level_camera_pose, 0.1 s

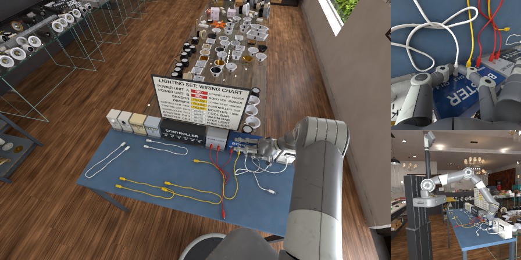R 312 915 492, -54 82 18, -81 -57 17, 5, tips 0 -15 175, 30 126 156, 0 13 177, -30 124 157. Base. Head 48 54. Camera 969, 0 81 59, 100 0 0
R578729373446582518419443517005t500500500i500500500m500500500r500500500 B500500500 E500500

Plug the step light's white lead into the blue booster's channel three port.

R578729375447582520419444517000t500521489i500499500m500468482r500502498
